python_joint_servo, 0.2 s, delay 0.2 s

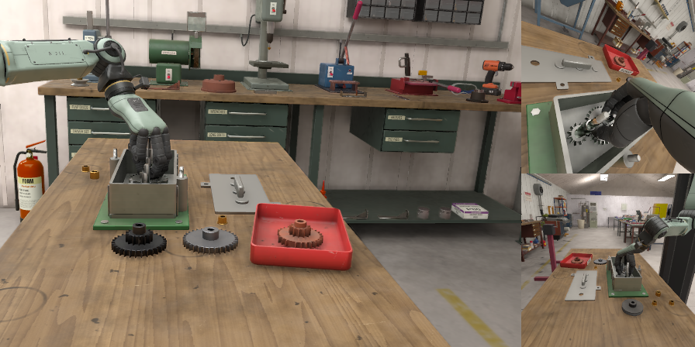R joints 32 11 81 -37 -91 87, 423 -363 55, 0 0 -100, -51 -86 0, 27, tips 21 32 148, 30 78 149, 8 77 150, -13 52 67. Torso joints 834. Base. Camera -639 -775 364, 95 15 -26, 17 -98 6
arm.servo_j([0.567, 0.199, 1.415, -0.643, -1.584, 1.518])
arm.gripper.move(0.027)
arm.move_thumb(0.021, 0.032, 0.148)
arm.move_index(0.030, 0.078, 0.149)
arm.move_middle(0.008, 0.077, 0.150)
arm.move_ring(-0.013, 0.052, 0.067)
torso.move(0.834)
base.move(0.000, 0.000, 0.000)

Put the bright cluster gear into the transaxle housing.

arm.servo_j([0.568, 0.198, 1.412, -0.644, -1.580, 1.521])
arm.gripper.move(0.030)
arm.move_thumb(0.020, 0.031, 0.148)
arm.move_index(0.031, 0.080, 0.150)
arm.move_middle(0.007, 0.079, 0.150)
